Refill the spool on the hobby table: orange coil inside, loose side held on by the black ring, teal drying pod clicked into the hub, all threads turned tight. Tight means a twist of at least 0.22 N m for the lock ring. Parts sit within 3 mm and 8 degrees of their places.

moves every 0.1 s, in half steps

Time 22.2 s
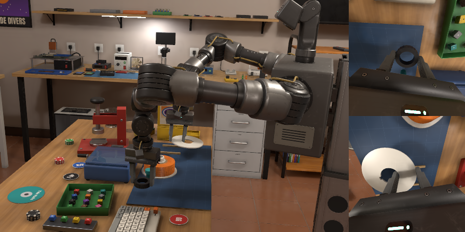C516 R508641628492600502401493491045e549545668 L479648541500600500404500527057e491551488

R495466509500542498500 L502488502500460500500
R488478498500542500500 L500486500500460500500
R484490487500542500500 L500486498500460500500
R481500481500540500500 L498486500500460500500
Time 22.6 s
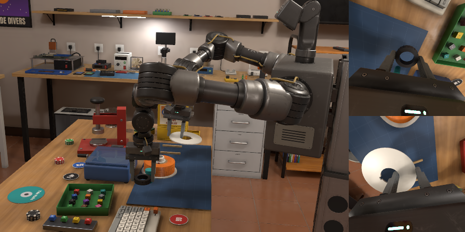C516 R506636628494600504403493523045e548543667 L479645541500600500400500497057e492550488

R479502479500540500500 L500486500500460500500
R479504479502542500500 L500486500500460500500
R481504479502542500500 L502486500500460500500
R483502477500542500500 L500486500500460500500
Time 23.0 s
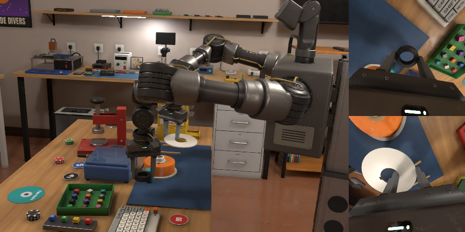C516 R502636624496600506413493549045e545545661 L479641541500600500405500469057e492550487

R485502476500540500500e489490464 L500486500500460500500
R485502478500540502500e490482460 L500484502500462500500
R485500476502540502500e490486460 L502484500500462500500e504480501
R486500474502542502500e491498464 L502486500500462500500e504474503
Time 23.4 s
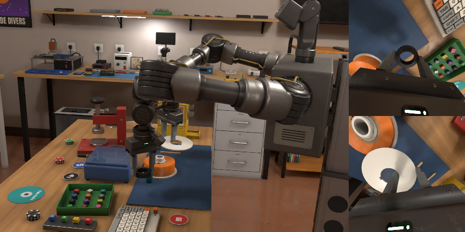C516 R499636620496600507428492569045e543545653 L479638541500600500415500448057e492548486

R488502474502542500500e492496460 L500488500500466500500e505468505
R488502474500540500500e492490458 L500492500500474500500e505474505
R488500474502540502500e494492461 L500496500500484500500
R490500470502540502500e492500460 L500498500500492500500
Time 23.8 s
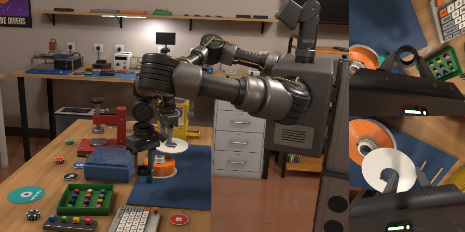C516 R496636614498600509453491588045e541545645 L479636541499600500426500432057e493544487

R491502468502542502500e492504460
R491502468502542502500e494494457
R490502470502540502500e496492457
R491500466502540502500
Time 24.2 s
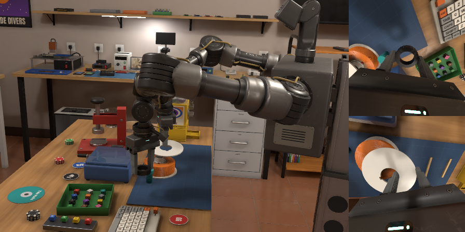C516 R494636608500599511480490597045e539546637 L479636541500600500427500432057e493544487

R491500466502540502500
R493502467502538502500e497502455
R492504469502536502500e499496453
R495512477502526502500e499500465
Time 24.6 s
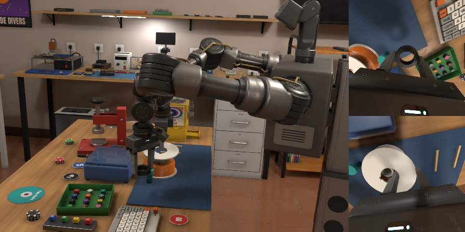C516 R493636601501599512506488599045e539547628 L479636541500600500427500432057e493544487

R498520488502514502500e499506482
hold
R500508500
R500502500
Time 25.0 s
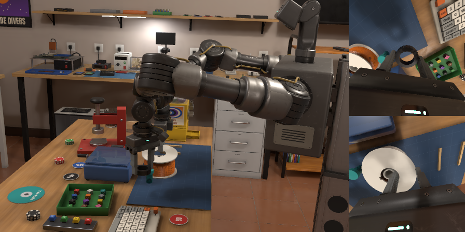C516 R493638600501599513509487599045e538549626 L479636541500600500427500432057e493544487

hold
hold
R500508500498500500500
R500514500
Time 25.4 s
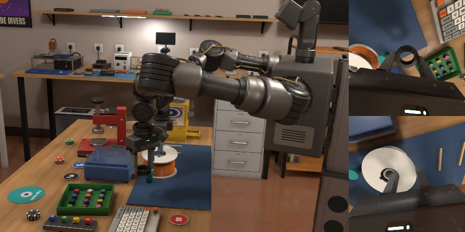C516 R493639600501599512509488599045e538549626 L479636541500600500427500432057e493544487

R499516504
R501512506498500500500
R501512504494500501500
R502514502488500500500
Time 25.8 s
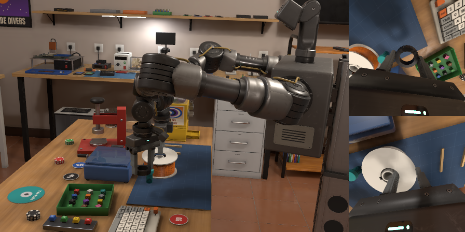C516 R493642601501600509509491599045e538551628 L479636541500600500427500432057e493544487

R500518502486500502500
R500518500486500502500
R500518498488500500500
R500516498492500501500
